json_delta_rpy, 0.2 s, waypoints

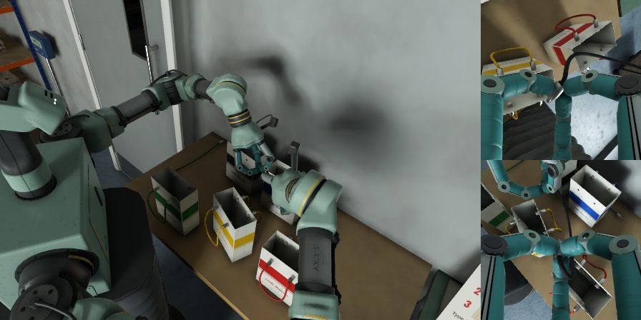R 520 -55 1253, 18 71 -68, 74 -55 -38, 6, tips 0 -12 133, 8 4 132, -11 6 132. L 522 60 1192, 24 -48 -85, 51 -68 53, 9, tips 0 12 131, 13 -9 133, -10 -3 130. Base. Camera 224 -480 1801, 29 67 -68, 94 -35 6

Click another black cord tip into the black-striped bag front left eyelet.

{"right": {"position": {"x": -1.2, "y": -15.8, "z": 50.9}, "rotation": {"roll": 11.8, "pitch": 21.6, "yaw": -8.4}, "thumb": {"thumb_x": 0.0, "thumb_y": 17.1, "thumb_z": -14.2}, "index": {"index_x": -22.1, "index_y": -11.7, "index_z": -21.3}, "middle": {"middle_x": 22.7, "middle_y": -13.0, "middle_z": -20.5}}, "left": {"position": {"x": -9.6, "y": -63.1, "z": -26.2}, "rotation": {"roll": 1.1, "pitch": -1.8, "yaw": 12.5}, "grip": 0.00, "thumb": {"thumb_x": 0.0, "thumb_y": -2.9, "thumb_z": -1.8}, "index": {"index_x": -7.5, "index_y": 5.4, "index_z": -4.8}, "middle": {"middle_x": 4.8, "middle_y": -0.3, "middle_z": -2.3}}, "base": {"forward": 0.1, "left": -0.2, "turn_left": 0.0}}
